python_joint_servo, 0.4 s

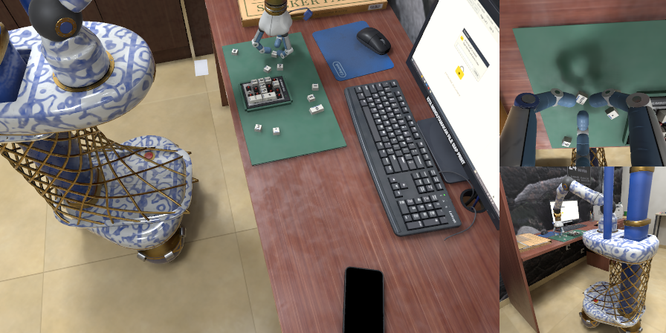R joints -35 54 -34 88 36 49 103, 571 120 777, 0 0 -100, -40 -91 0, 22, tips 0 -19 133, 16 9 133, -16 10 132. Torso joints 484. Base. Camera 484 -822 1672, -1 52 -85, 100 -5 -4
arm.servo_j([-0.617, 0.945, -0.586, 1.533, 0.628, 0.863, 1.790])
arm.gripper.move(0.022)
arm.move_thumb(0.000, -0.019, 0.133)
arm.move_index(0.016, 0.009, 0.133)
arm.move_middle(-0.016, 0.010, 0.132)
torso.move(0.484)
base.move(0.000, 0.000, 0.000)

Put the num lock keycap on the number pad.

arm.servo_j([-0.611, 0.972, -0.570, 1.535, 0.643, 0.832, 1.783])
arm.gripper.move(0.021)
arm.move_thumb(0.000, -0.019, 0.132)
arm.move_index(0.017, 0.009, 0.133)
